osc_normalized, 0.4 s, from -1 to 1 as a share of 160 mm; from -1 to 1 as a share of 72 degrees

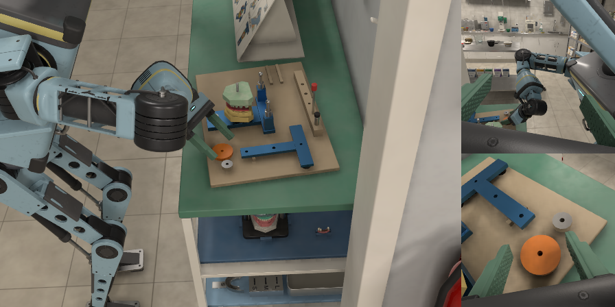R 457 -202 40, 65 -42 -63, -54 -84 0, 66. L 371 193 448, -14 -99 -7, -97 15 -18, 110. Camera 514 -1193 990, -3 71 -70, 100 -3 -6

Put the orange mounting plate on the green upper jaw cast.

[0.005, -0.003, -0.050, 0.000, 0.000, 0.000, -0.20, 0.000, 0.000, 0.000, 0.000, 0.000, 0.000, -1.00]
